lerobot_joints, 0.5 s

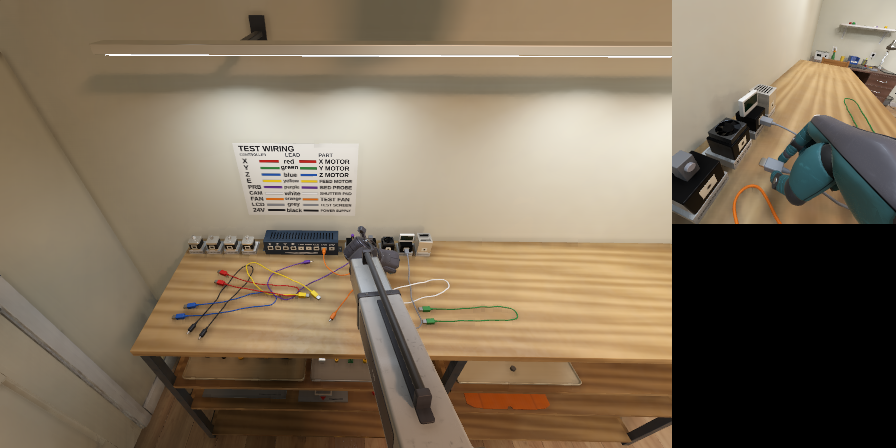R joints 11 76 137 -48 -62 127, 707 -254 897, 47 -17 -86, -34 -94 0, 0, tips 15 34 122, 16 61 122, 7 33 72, -8 29 66, -17 31 57. Torso joints 714. Base. Camera 35 145 1704, 74 -23 -64, -30 -95 0
{"j1.pos": 10.8, "j2.pos": 75.8, "j3.pos": 136.6, "j4.pos": -47.6, "j5.pos": -62.4, "j6.pos": 127.2, "grip.pos": 0, "thumb_x.pos": 15.2, "thumb_y.pos": 34.3, "thumb_z.pos": 121.6, "index_x.pos": 15.9, "index_y.pos": 61.2, "index_z.pos": 122.0, "middle_x.pos": 6.9, "middle_y.pos": 32.7, "middle_z.pos": 71.7, "ring_x.pos": -8.0, "ring_y.pos": 28.7, "ring_z.pos": 65.7, "little_x.pos": -17.0, "little_y.pos": 31.2, "little_z.pos": 57.2, "t1.pos": 713.6, "forward.pos": 0.0, "left.pos": 0.0, "turn_left.pos": 0.0}

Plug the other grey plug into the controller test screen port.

{"j1.pos": 10.7, "j2.pos": 76.7, "j3.pos": 134.5, "j4.pos": -47.4, "j5.pos": -63.0, "j6.pos": 126.6, "grip.pos": 0, "thumb_x.pos": 15.4, "thumb_y.pos": 41.0, "thumb_z.pos": 119.4, "index_x.pos": 16.9, "index_y.pos": 54.0, "index_z.pos": 120.8, "middle_x.pos": 6.7, "middle_y.pos": 32.2, "middle_z.pos": 71.9, "ring_x.pos": -8.1, "ring_y.pos": 28.6, "ring_z.pos": 65.0, "little_x.pos": -16.5, "little_y.pos": 31.3, "little_z.pos": 57.3, "t1.pos": 713.6, "forward.pos": 0.0, "left.pos": -0.1, "turn_left.pos": 0.0}
